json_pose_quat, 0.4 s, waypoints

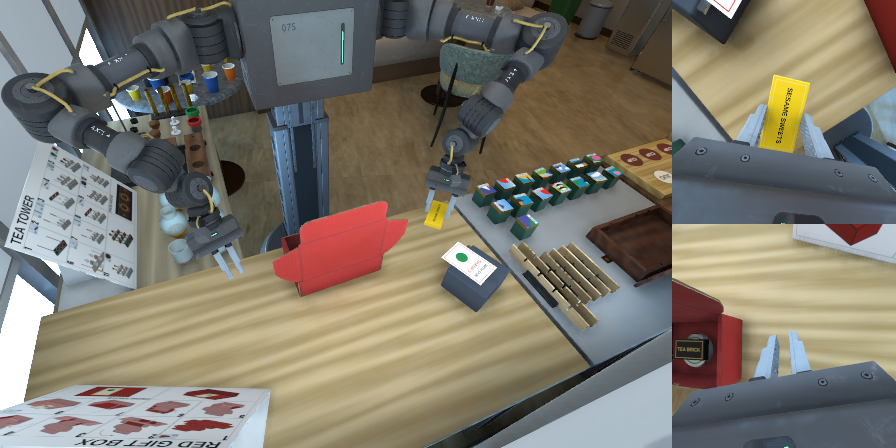R 522 -330 122, 47 20 -86, 24 -97 -9, 15. L 472 255 72, 21 -21 -95, -70 -71 0, 47. Base. Camera 1025 -266 787, -63 23 -74, 34 94 1
{"right": {"position": [0.522, -0.330, 0.122], "rotation": [0.074, -0.958, -0.106, -0.256], "gripper": 0.015}, "left": {"position": [0.472, 0.255, 0.072], "rotation": [0.056, 0.914, -0.377, 0.140], "gripper": 0.047}, "base": [0.000, 0.000, 0.000]}

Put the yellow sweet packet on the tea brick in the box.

{"right": {"position": [0.538, -0.313, 0.127], "rotation": [0.216, -0.887, -0.283, -0.293]}, "left": {"position": [0.480, 0.144, 0.111], "rotation": [0.027, 0.971, -0.195, 0.139], "gripper": 0.043}}
